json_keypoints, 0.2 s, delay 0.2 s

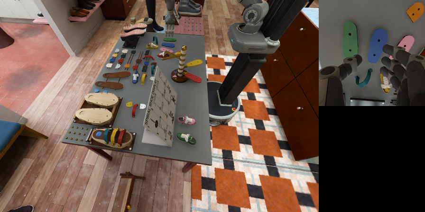R 636 -307 131, -1 0 -100, -2 100 0, 45, tips 0 -35 176, 30 33 178, 0 33 178, -30 33 178. Base. Camera 616 1067 858, 6 -54 -84, -100 -8 -1
{"arm": {"points": [637.1, -307.5, 251.0, 636.4, -339.9, 130.9, 635.4, -275.0, 131.0], "thumb": [0.0, -35.2, 176.2], "index": [30.3, 32.7, 178.2], "middle": [0.0, 33.0, 178.1], "ring": [-30.3, 32.8, 178.4]}, "base": [0.0, 0.0, 0.000]}

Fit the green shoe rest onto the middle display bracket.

{"arm": {"points": [640.3, -384.8, 207.9, 638.3, -417.9, 88.1, 641.6, -353.0, 87.7], "thumb": [0.0, -35.6, 176.1], "index": [30.3, 33.0, 178.3], "middle": [0.0, 33.1, 178.0], "ring": [-30.3, 32.7, 178.6]}, "base": [-0.1, 0.0, 0.000]}
